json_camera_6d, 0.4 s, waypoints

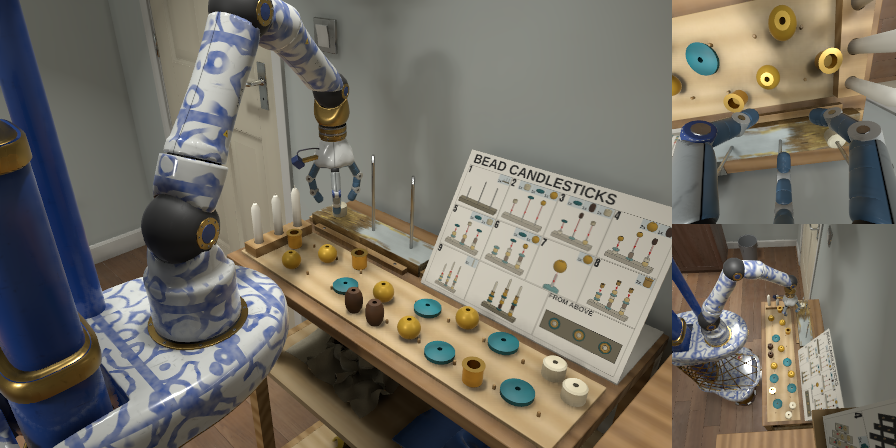R 0 -55 1261, 4 87 48, -5 -48 88, 66, tips 0 -41 146, 35 20 147, -36 20 147. Base. Camera 688, -4 -88 -47
{"arm": {"position": [0.000, -0.055, 1.261], "rotation": [-0.998, 0.061, -0.024, -0.050, -0.481, 0.875], "gripper": 0.066, "thumb": [0.000, -0.041, 0.146], "index": [0.035, 0.020, 0.147], "middle": [-0.036, 0.020, 0.147]}, "base": [0.000, 0.000, 0.000]}

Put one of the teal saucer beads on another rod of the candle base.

{"arm": {"position": [0.015, 0.063, 1.154], "rotation": [-0.935, -0.135, 0.328, 0.353, -0.455, 0.818], "gripper": 0.066, "thumb": [0.000, -0.040, 0.146], "index": [0.036, 0.020, 0.146], "middle": [-0.036, 0.020, 0.146]}, "base": [0.000, 0.000, 0.000]}
